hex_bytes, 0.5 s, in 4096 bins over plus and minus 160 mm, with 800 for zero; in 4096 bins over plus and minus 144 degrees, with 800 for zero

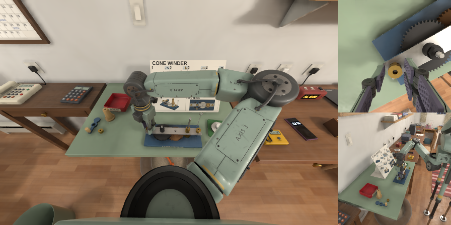R -104 464 308, 0 100 0, 84 0 -54, 33. Base. Head 1 49. Camera 543, 0 75 66, 100 0 0

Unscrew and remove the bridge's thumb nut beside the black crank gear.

800800800800801A78DD1800800800800800
